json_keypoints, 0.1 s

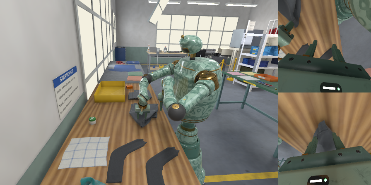R 418 8 898, -2 -30 -95, 100 -8 0, 50. L 267 113 1011, 0 1 -100, -82 57 1, 49. Base. Camera 615 1046 1518, -15 -92 -36, -99 15 2
{"right": {"points": [421.0, 44.4, 1012.9, 383.6, 11.1, 898.4, 453.1, 5.8, 898.4]}, "left": {"points": [266.9, 112.1, 1130.9, 238.0, 132.8, 1011.2, 295.2, 93.5, 1010.7]}, "base": [0.0, 0.0, 0.000]}

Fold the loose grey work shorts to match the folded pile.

{"right": {"points": [420.1, 42.8, 1015.8, 382.5, 11.1, 900.9, 451.9, 4.5, 901.1]}, "left": {"points": [268.8, 113.4, 1130.8, 240.2, 134.5, 1011.1, 296.8, 94.5, 1010.5]}, "base": [-0.1, 0.2, 0.000]}
